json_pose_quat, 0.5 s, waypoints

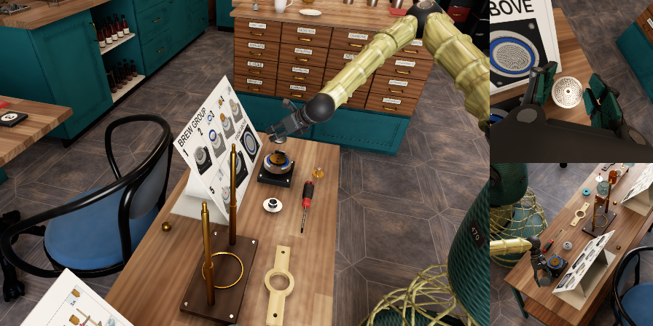R 644 -490 83, 52 -44 -73, -66 -76 -1, 58. Camera 613 496 718, 12 -77 -63, -98 -17 3
{"arm": {"position": [0.644, -0.490, 0.083], "rotation": [0.125, 0.870, -0.327, 0.347], "gripper": 0.058}}

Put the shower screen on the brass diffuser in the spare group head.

{"arm": {"position": [0.635, -0.393, 0.130], "rotation": [0.159, 0.830, -0.419, 0.334], "gripper": 0.050}}
